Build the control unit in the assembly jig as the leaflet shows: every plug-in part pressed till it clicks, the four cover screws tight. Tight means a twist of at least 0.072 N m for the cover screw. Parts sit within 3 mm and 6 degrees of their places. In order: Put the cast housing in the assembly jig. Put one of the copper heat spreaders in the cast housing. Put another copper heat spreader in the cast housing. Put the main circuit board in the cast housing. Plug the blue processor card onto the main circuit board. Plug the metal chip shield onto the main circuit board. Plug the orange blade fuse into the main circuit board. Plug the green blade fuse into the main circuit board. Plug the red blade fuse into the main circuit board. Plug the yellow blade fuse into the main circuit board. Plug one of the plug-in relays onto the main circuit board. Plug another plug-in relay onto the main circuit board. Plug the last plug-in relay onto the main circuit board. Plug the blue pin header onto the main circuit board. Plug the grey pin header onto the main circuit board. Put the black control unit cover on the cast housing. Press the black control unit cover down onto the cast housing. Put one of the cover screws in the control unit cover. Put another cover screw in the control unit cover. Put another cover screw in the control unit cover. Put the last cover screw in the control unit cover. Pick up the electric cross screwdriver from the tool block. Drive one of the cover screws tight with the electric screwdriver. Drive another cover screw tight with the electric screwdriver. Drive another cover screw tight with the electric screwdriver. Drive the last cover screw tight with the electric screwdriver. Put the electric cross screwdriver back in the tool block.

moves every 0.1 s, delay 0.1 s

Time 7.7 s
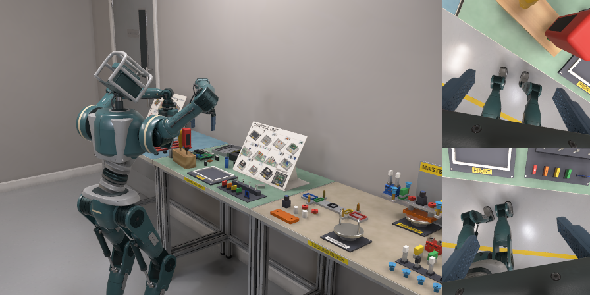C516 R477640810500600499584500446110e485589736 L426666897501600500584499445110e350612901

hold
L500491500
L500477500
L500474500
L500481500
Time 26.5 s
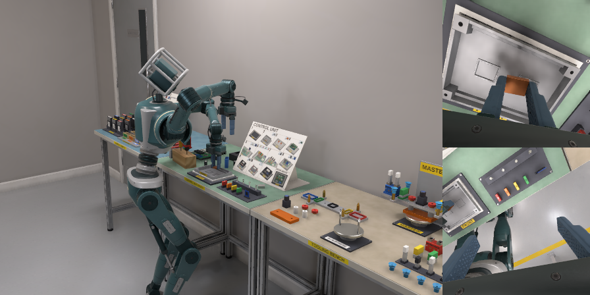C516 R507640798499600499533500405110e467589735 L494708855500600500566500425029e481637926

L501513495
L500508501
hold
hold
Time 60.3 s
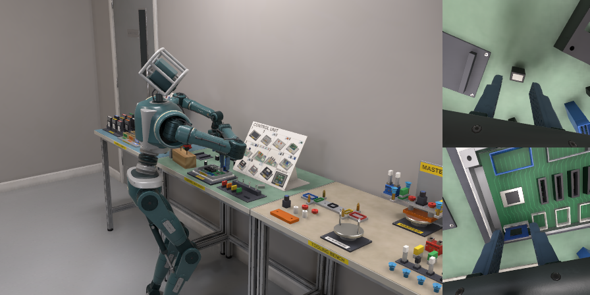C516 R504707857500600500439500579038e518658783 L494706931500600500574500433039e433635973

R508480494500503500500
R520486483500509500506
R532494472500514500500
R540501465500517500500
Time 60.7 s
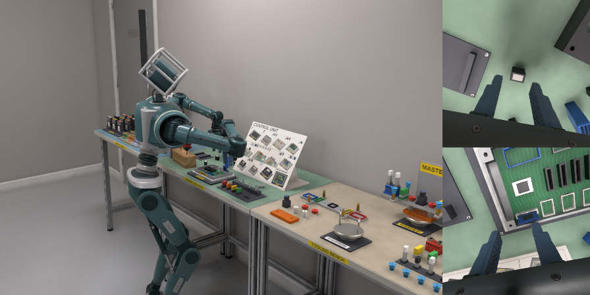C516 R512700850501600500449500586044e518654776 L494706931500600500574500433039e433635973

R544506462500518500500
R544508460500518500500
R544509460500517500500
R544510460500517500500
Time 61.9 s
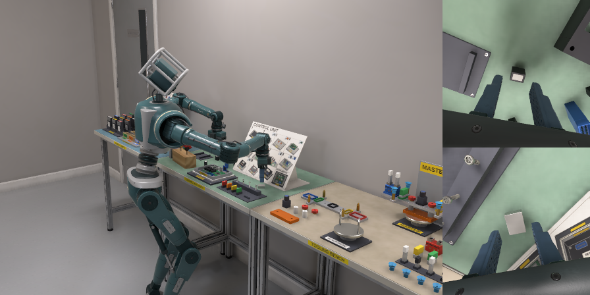C516 R551708816500600501502499600044e510653753 L494706931500600500574500433039e433635973

hold
R499507500
R499518500500501500500
R499522500
R500518500
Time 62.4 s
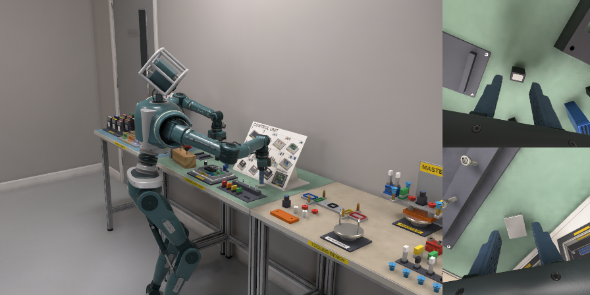C516 R551713816500600501503499600044e509656754 L494706931500600500574500433039e433635973

R500511500
hold
hold
R500500500500500500475
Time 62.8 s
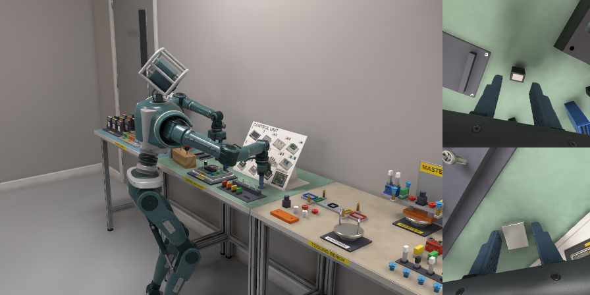C516 R551717816500600501503499600044e509657754 L494706931500600500574500433039e433635973

hold
hold
hold
hold
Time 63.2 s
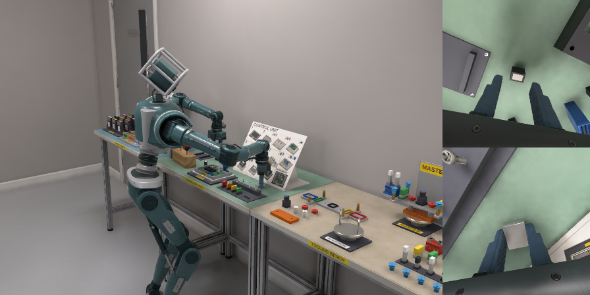C516 R551717816500600501503499600027e509657754 L494706931500600500574500433039e433635973

hold
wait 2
R500494499
R499488500500498500500
R492485505500489500500
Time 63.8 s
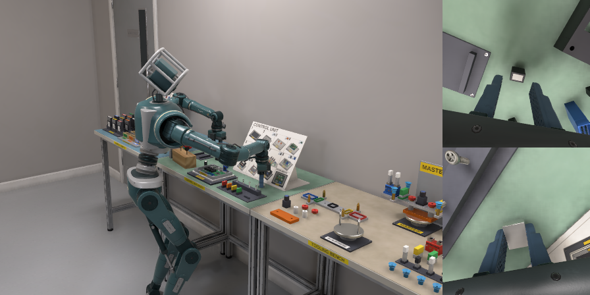C516 R551715816500600501502499600027e509656754 L494706931500600500574500433039e433635973

R482486510500478500500
R471488517500466500500
R462490522500457500500e502494501
R456491525500452500500
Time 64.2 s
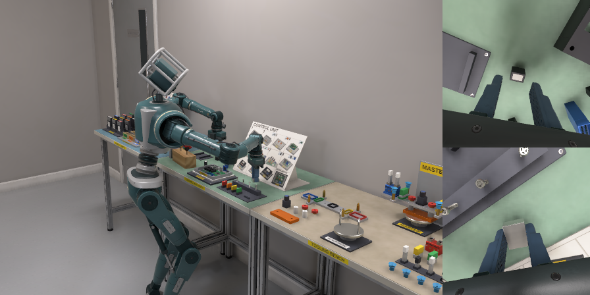C516 R541710822500600501463499593027e509655753 L494706931500600500574500433039e433635973

R454491526500452500500
R452492527500452501500
R452492527500452501500
R452492527500452500500
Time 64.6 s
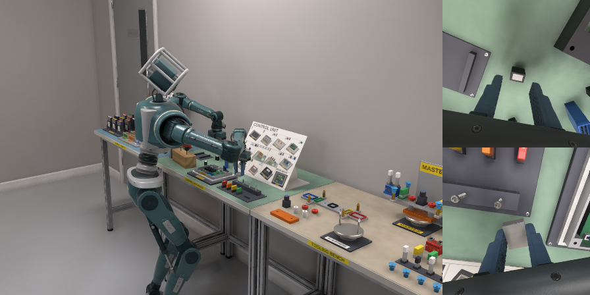C516 R518706834500600501406500535027e512654759 L494706931500600500574500433039e433635973

R453493528500452500500
R456495528500452501500
R462497528500453501500e512497536
R473502525500461500500e509499532
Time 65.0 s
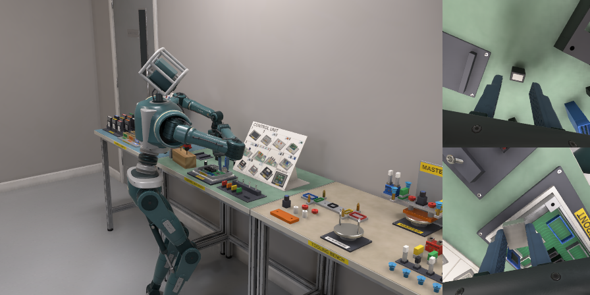C516 R499704846500600500407500463027e518654773 L494706931500600500574500433039e433635973

R483507519500472500500
R492511510501485501500
R498512503501495500500
R500508500
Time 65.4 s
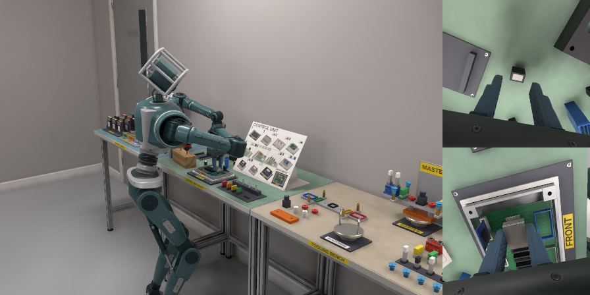C516 R494708851500600501421500439027e518656780 L494706931500600500574500433039e433635973

hold
hold
hold
R500500499502500500500
R501501498505500500500
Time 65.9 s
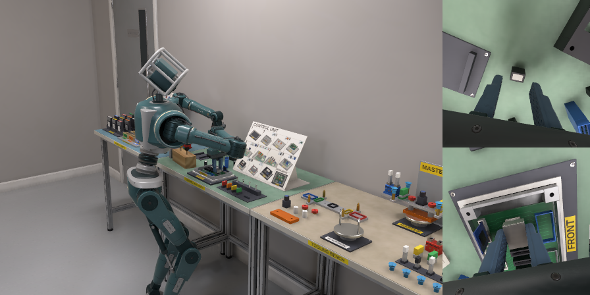C516 R494708851500600501420501439027e518656779 L494706931500600500574500433039e433635973

R502502497508500499500
R502503498509500499500
R500504499509500499500
R500503500506500499500
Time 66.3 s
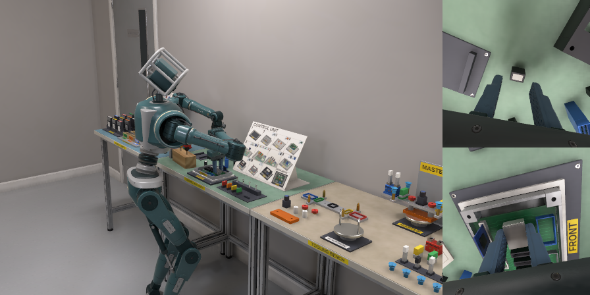C516 R495709850501599511420508440027e516657772 L494706931500600500574500433039e433635973

R500502501503500499500
R500501502
R500500504499500500500
R500500504495500501500
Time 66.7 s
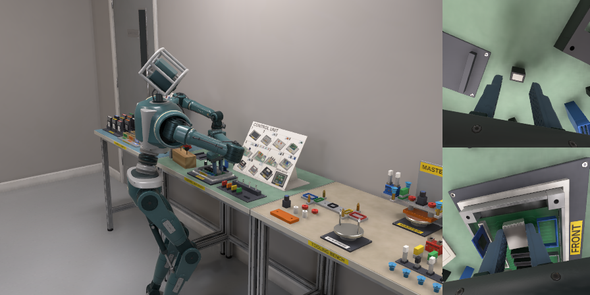C516 R495710851502598517421512440027e516658770 L494706931500600500574500433039e433635973

R500501502490500502500
R501502501489500502500
R501502500491500501500
R501503500495500500500
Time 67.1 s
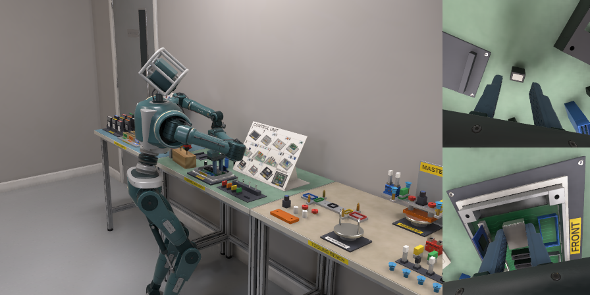C516 R495711851499600503420501439027e518658779 L494706931500600500574500433039e433635973

R500505499
R500506499
R500508499
R500510499
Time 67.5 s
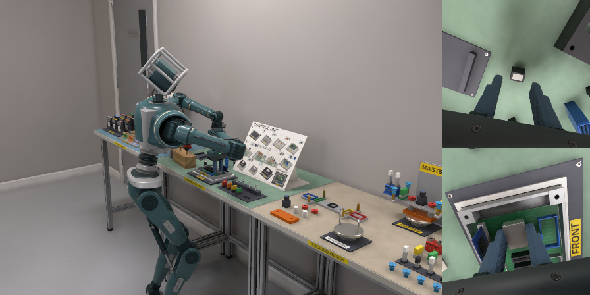C516 R495711851500600501420500439027e518658779 L494706931500600500574500433039e433635973

R500510499
R501500500
hold
hold
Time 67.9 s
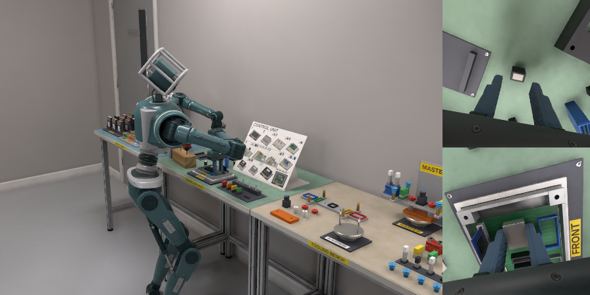C516 R495712851499600500421500439027e518658780 L494706931500600500574500433039e433635973

hold
hold
hold
R500500500500500500510
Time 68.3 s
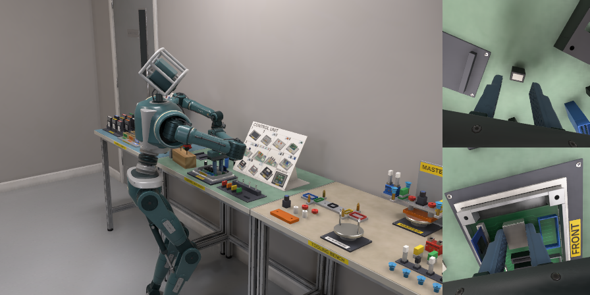C516 R495712851500600500420500439027e518658780 L494706931500600500574500433039e433635973

R500500500500500500507
hold
hold
R500495500
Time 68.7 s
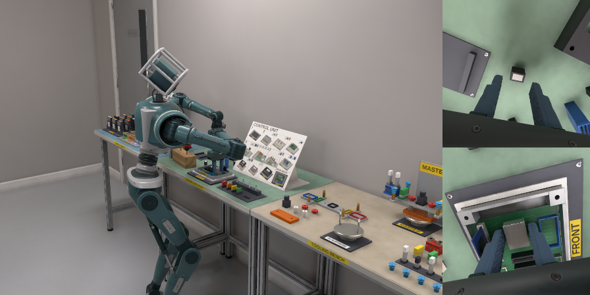C516 R495712851500600500420500439034e518658780 L494706931500600500574500433039e433635973

R500487500
R502483495
R505485485
R510490470500500500511
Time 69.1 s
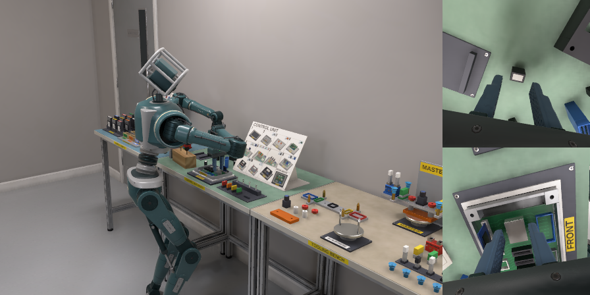C516 R496706848500600500421500439034e518655776 L494706931500600500574500433039e433635973

R515493454
R518494444
R518495441
R518495442
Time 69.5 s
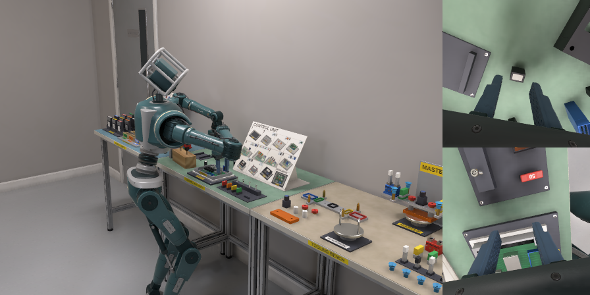C516 R503703826500600501421500439045e509649751 L494706931500600500574500433039e433635973

R518494443
R515497455
R509502474
R504505490
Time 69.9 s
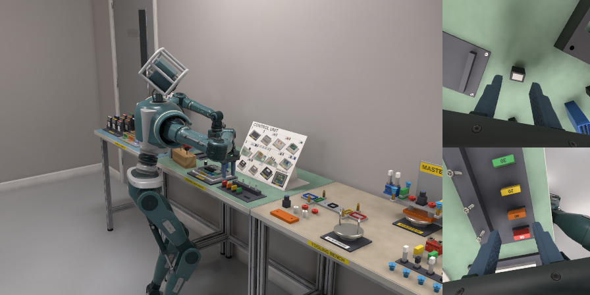C516 R509702807500600501421500439045e495645733 L494706931500600500574500433039e433635973

R501503497
hold
hold
hold
R500513500
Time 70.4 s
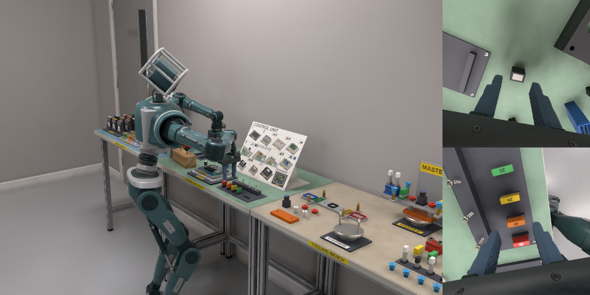C516 R509702806500600500421500439045e494645733 L494706931500600500574500433039e433635973

R501525500
R500525500
R500517500
R500508500
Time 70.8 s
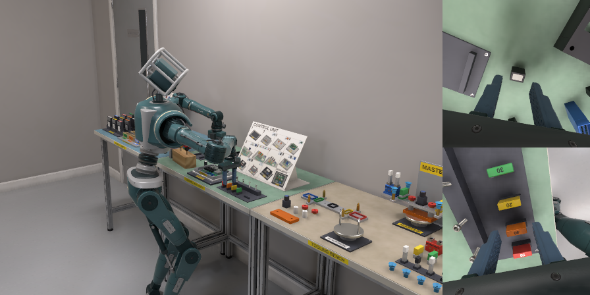C516 R510711806499600500420500439045e494648733 L494706931500600500574500433039e433635973

R500503500
hold
R500500500500500500474
hold
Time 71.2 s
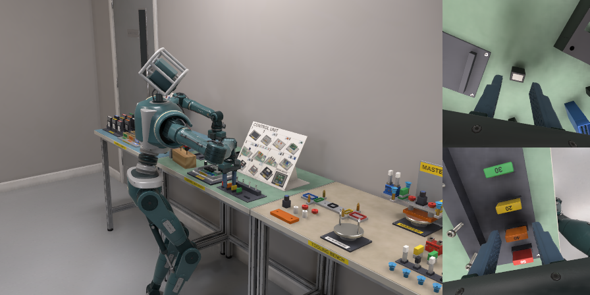C516 R510713806500600501420500439045e494648733 L494706931500600500574500433039e433635973

hold
hold
hold
hold
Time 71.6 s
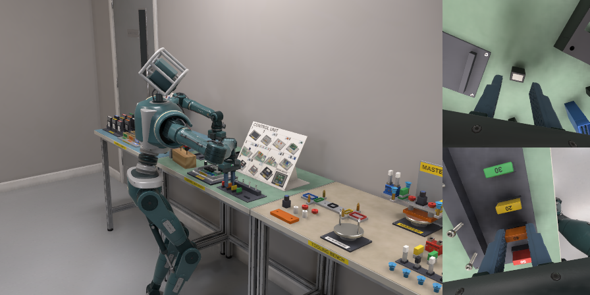C516 R510712806500600500420500439028e494648733 L494706931500600500574500433039e433635973

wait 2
R500495500
R499490500
R499485500
R499481503e503491501
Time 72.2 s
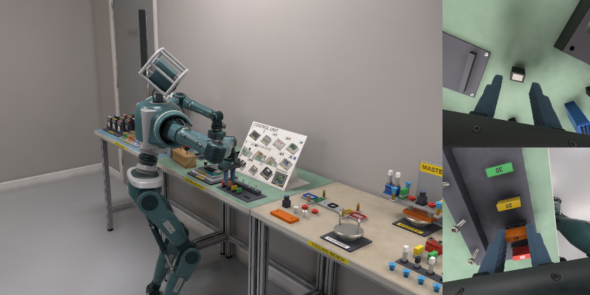C516 R509709806500600501420500439028e494647733 L494706931500600500574500433039e433635973

R495478516
R488477532
R482484547
R479491556
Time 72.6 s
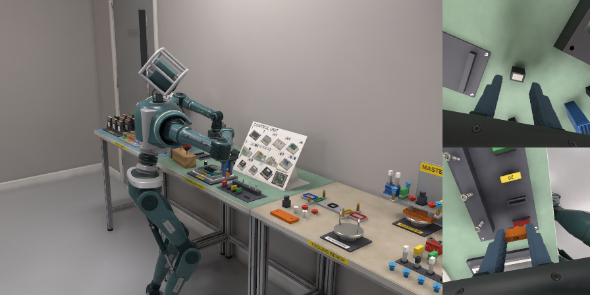C516 R505700819500600500421500439028e505646744 L494706931500600500574500433039e433635973

R477497559
R476500560
R475501560
R477500558e515504570
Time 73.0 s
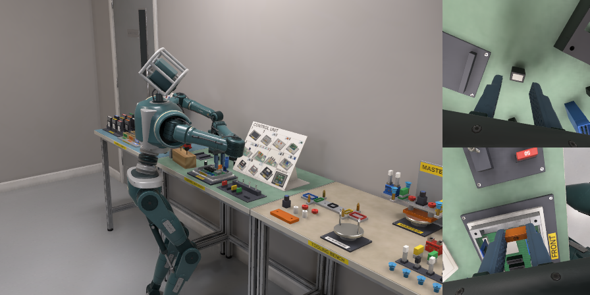C516 R494699845500600499420499439028e518652774 L494706931500600500574500433039e433635973

R482502546
R487506531
R493510515
R498511505
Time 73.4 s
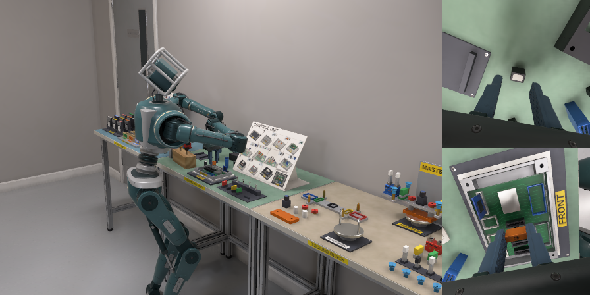C516 R488702859500600499420500439028e520653792 L494706931500600500574500433039e433635973

R500508501
hold
hold
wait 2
R501500499
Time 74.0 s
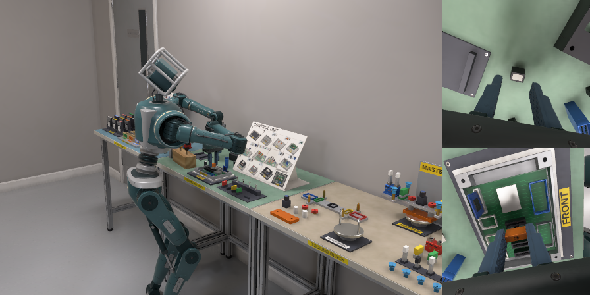C516 R488704859500600500421500439028e520654791 L494706931500600500574500433039e433635973

R501501499
R501503500500500499500
R500505500
R500506500
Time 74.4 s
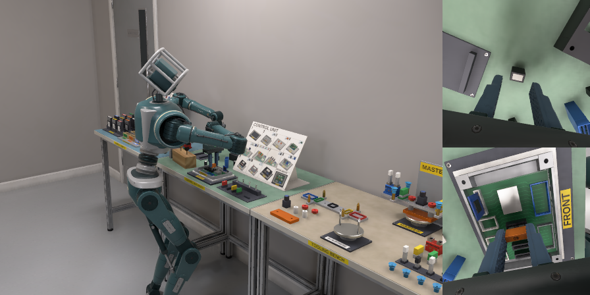C516 R489705859501600500421500439028e520655791 L494706931500600500574500433039e433635973

R500506500
R500506500
R500507500
R500508500
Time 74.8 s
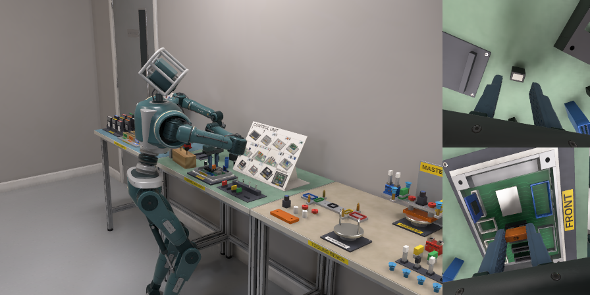C516 R489707859501600500421501439028e519656791 L494706931500600500574500433039e433635973

R500508500
R500510500
R500509500
R500500500
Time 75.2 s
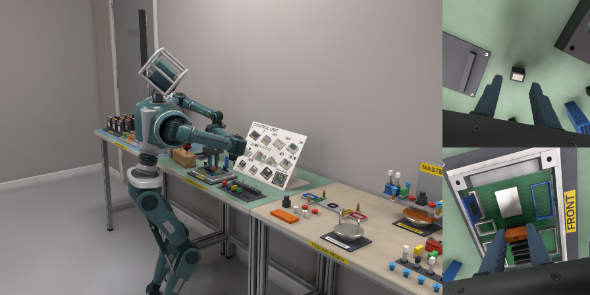C516 R489708859501600500421501439028e519656791 L494706931500600500574500433039e433635973

hold
hold
hold
hold
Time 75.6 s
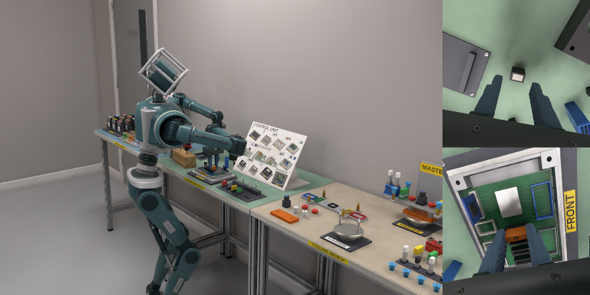C516 R489708859501600500421500439028e519657791 L494706931500600500574500433039e433635973

hold
R500500500500500500510
R500500500500500500507
hold
hold
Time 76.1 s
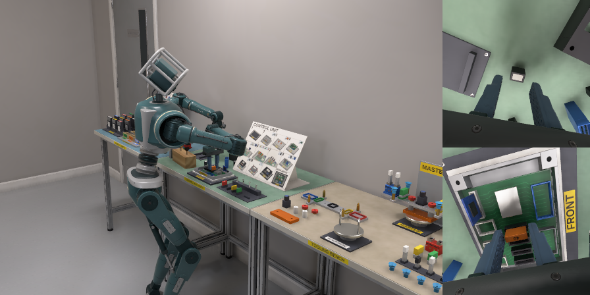C516 R489708859501600500421500439035e519657791 L494706931500600500574500433039e433635973

R500499500
R500490500
R502481497500500500510
R508482484
R515488469
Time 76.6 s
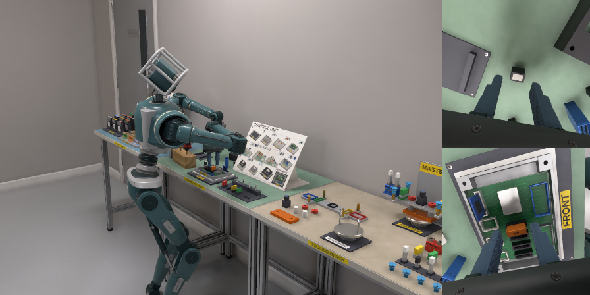C516 R490702856501600500421501439045e520653788 L494706931500600500574500433039e433635973

R521495456
R524498448
R525500445
R525500446
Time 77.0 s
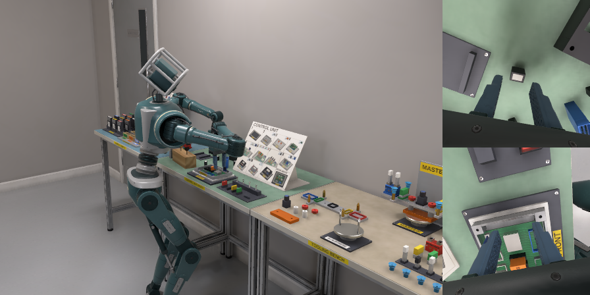C516 R500700835501600500421501439045e514650761 L494706931500600500574500433039e433635973

R525500446
R525500446
R525501446499500501500
R526501446
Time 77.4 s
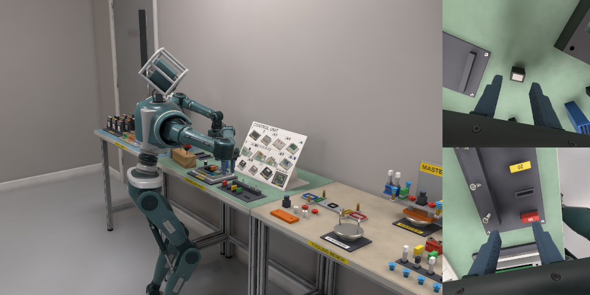C516 R511701812500600500421500439045e499645737 L494706931500600500574500433039e433635973

R526501446
R523502450
R515504466
R508506483
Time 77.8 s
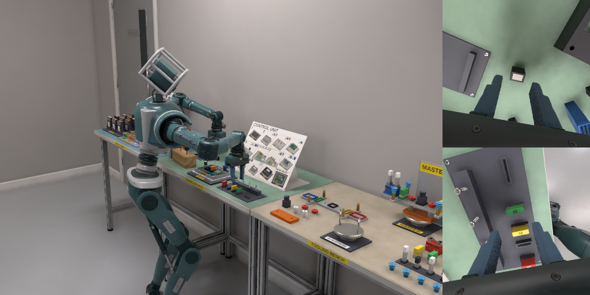C516 R521702792499600501421500439045e485641726 L494706931500600500574500433039e433635973

hold
R501502499
hold
R500500500
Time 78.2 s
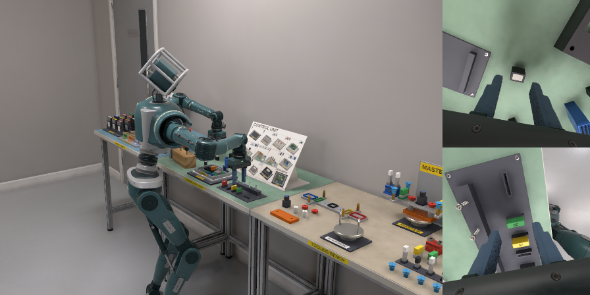C516 R521703790500600500421500439045e485641725 L494706931500600500574500433039e433635973

R500502500
R500512501
R500523502501501500500
R500523501
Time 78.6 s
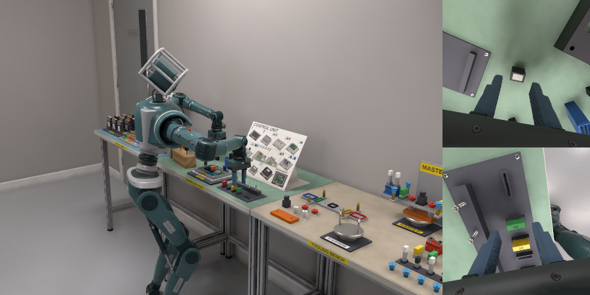C516 R522708791500600501420500440045e485643726 L494706931500600500574500433039e433635973

R500517500
R500509500
hold
hold
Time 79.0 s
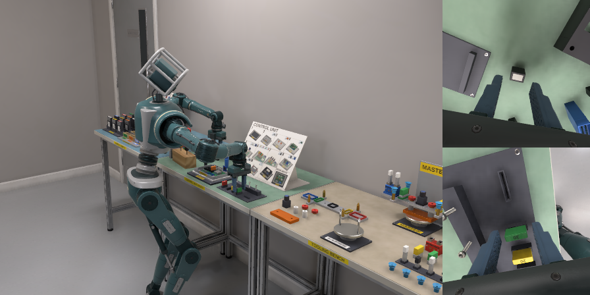C516 R522713791499600501420500440045e486644726 L494706931500600500574500433039e433635973

R500499500500500500475
hold
hold
hold
